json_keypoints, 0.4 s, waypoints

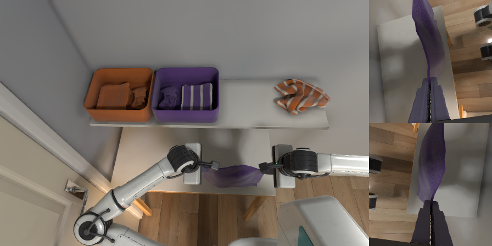R 392 3 1036, 25 17 -95, 97 -1 26, 3. L 393 223 1035, 25 -24 -94, -97 0 -26, 3. Base. Camera 61 202 1923, 51 11 -86, 6 -99 -8
{"right": {"points": [361.4, -17.7, 1149.8, 380.6, 3.1, 1032.7, 403.0, 3.0, 1038.6]}, "left": {"points": [362.8, 252.3, 1147.1, 381.6, 223.4, 1031.6, 403.9, 223.3, 1037.5]}, "base": [0.0, 0.0, 0.000]}

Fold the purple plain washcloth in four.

{"right": {"points": [348.8, -19.2, 1147.3, 361.7, 2.0, 1029.2, 386.3, 1.9, 1034.6]}, "left": {"points": [350.7, 253.4, 1145.6, 363.1, 224.7, 1029.1, 387.3, 224.7, 1034.3]}, "base": [0.1, 0.0, 0.000]}
